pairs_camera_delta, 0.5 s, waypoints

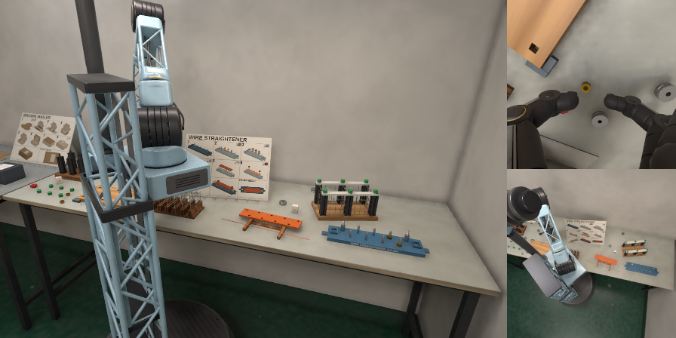R -520 54 1523, -2 93 36, -37 -34 87, 34, tips 0 -30 158, 30 124 157, 0 28 160, -30 124 157. Base. Camera 653, 2 -93 -36

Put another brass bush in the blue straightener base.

position x=+1 y=+14 z=+6 rotation rx=+0.5 ry=+0.0 rz=+0.1 grip=-1 thumb thumb_x=+0 thumb_y=+0 thumb_z=+0 index index_x=+0 index_y=+0 index_z=+0 middle middle_x=+0 middle_y=-1 middle_z=+0 ring ring_x=+0 ring_y=+0 ring_z=+0 | base forward=+1 left=+0 turn_left=+0.0
